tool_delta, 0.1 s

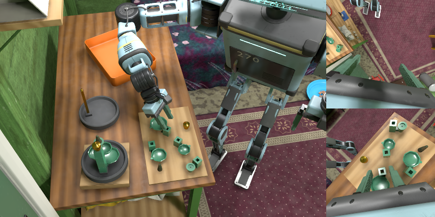R 14 990 749, 41 89 -20, -45 1 -89, 46. L 438 755 522, 0 100 0, 85 0 -52, 110. Base. Camera 1880, 0 77 63, 100 0 0

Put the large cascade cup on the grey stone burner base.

R495500509 B500500500
